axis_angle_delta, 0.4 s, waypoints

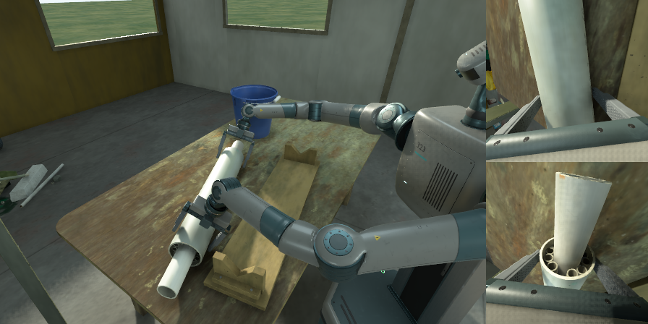R 615 -618 53, 42 38 -83, -89 38 -27, 127. L 814 -150 55, 45 -20 -87, -80 34 -49, 128. Camera 759 517 767, -15 -83 -53, -98 18 -1

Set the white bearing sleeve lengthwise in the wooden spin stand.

right position: 0.0 0.0 -0.1; rotation: -0.70 -0.62 -0.36 0.2
left position: 0.0 0.0 -0.1; rotation: -0.38 -0.92 0.07 0.2
